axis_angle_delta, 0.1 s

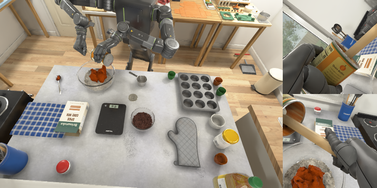R 480 -156 219, 10 38 -92, 99 -11 6, 0, tips 66 97 75, 23 44 58, 5 45 53, -13 42 47, -28 38 45. L 539 -2 288, 59 0 -81, -74 41 -54, 58, tips 17 -10 124, 20 -84 125, 4 -81 126, -13 -82 122, -27 -86 109. Base. Camera 1067 416 865, -55 -17 -82, -35 94 4

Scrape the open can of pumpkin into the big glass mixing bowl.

right position: 1.6 -0.6 0.0; rotation: -0.34 -0.92 -0.17 14.7; thumb: -0.2 -0.2 0.4; index: 0.1 0.1 -0.1; middle: 0.0 0.2 0.0; ring: 0.0 0.1 0.0; little: 0.0 0.0 0.0
left position: -0.4 0.1 -0.2; rotation: 0.19 0.97 0.16 9.5; gripper: 4.4; thumb: 0.1 -4.1 -0.9; index: 0.0 2.4 -0.2; middle: 0.0 1.2 -0.2; ring: 0.0 0.3 0.0; little: 0.0 0.1 0.0
